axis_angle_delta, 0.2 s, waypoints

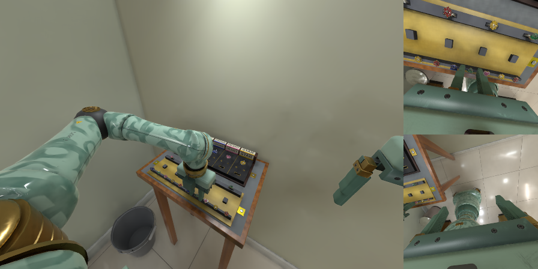R 418 -145 214, 0 0 -100, 0 -100 0, 110. L 391 207 12, 0 0 -100, -1 -100 0, 27. Base. Head 32 34. Camera 172 48 435, 70 45 -55, 54 -84 0

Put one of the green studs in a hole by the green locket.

right position: 0.0 0.0 0.0
left position: 0.0 0.1 0.0; gripper: 1.0
base: 0.0 0.0 0.0
